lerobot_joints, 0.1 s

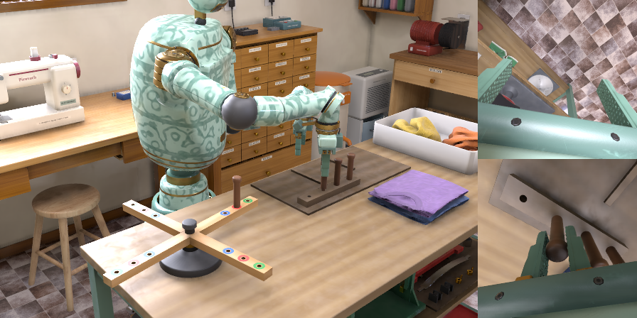R joints 90 41 -88 93 115 -104 74, 532 -217 895, 1 0 -100, -18 98 0, 22. L joints 13 -6 23 111 53 -148 34, 377 339 735, 0 0 -100, 0 100 0, 110. Torso joints 290. Base. Camera 665 -1674 1552, -24 89 -40, 97 26 0
{"right_j1.pos": 89.6, "right_j2.pos": 41.0, "right_j3.pos": -87.8, "right_j4.pos": 92.6, "right_j5.pos": 114.8, "right_j6.pos": -103.8, "right_j7.pos": 74.1, "right_grip.pos": 20, "left_j1.pos": 13.2, "left_j2.pos": -5.7, "left_j3.pos": 23.2, "left_j4.pos": 111.5, "left_j5.pos": 52.8, "left_j6.pos": -147.9, "left_j7.pos": 34.4, "left_grip.pos": 100, "t1.pos": 289.6, "forward.pos": 0.0, "left.pos": 0.0, "turn_left.pos": 0.0}

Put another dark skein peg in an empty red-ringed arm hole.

{"right_j1.pos": 93.9, "right_j2.pos": 42.3, "right_j3.pos": -87.8, "right_j4.pos": 94.1, "right_j5.pos": 120.1, "right_j6.pos": -107.6, "right_j7.pos": 76.0, "right_grip.pos": 0, "left_j1.pos": 13.1, "left_j2.pos": -5.7, "left_j3.pos": 23.2, "left_j4.pos": 111.5, "left_j5.pos": 52.8, "left_j6.pos": -147.9, "left_j7.pos": 34.3, "left_grip.pos": 100, "t1.pos": 289.6, "forward.pos": 0.0, "left.pos": 0.0, "turn_left.pos": 0.0}
